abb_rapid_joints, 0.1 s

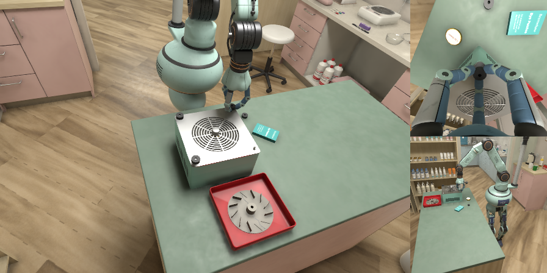R joints 97 28 108 6 44 -23, -63 -475 1006, -1 -1 -100, 20 -98 1, 19, tips 0 -15 146, 16 10 146, -15 10 146. Torso joints 317. Base. Camera -414 -1051 1560, 28 62 -74, 94 -34 7
MoveAbsJ [97.2,28.4,108.0,5.9,43.9,-22.9], vmax, fine, tool0;
g_MoveTo 18.9;
Set_thumb [0.0,-15.4,145.9];
Set_index [16.4,9.5,145.8];
Set_middle [-15.2,9.6,146.0];
Set_torso [317.5];
Set_base [0.0,0.0,0.0];

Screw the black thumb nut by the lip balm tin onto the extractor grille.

MoveAbsJ [97.2,28.5,108.0,6.3,44.2,4.9], vmax, fine, tool0;
g_MoveTo 4.2;
Set_thumb [1.0,-4.5,140.9];
Set_index [-0.5,1.5,136.8];
Set_middle [-0.3,0.6,137.8];
Set_base [-0.1,0.0,0.0];
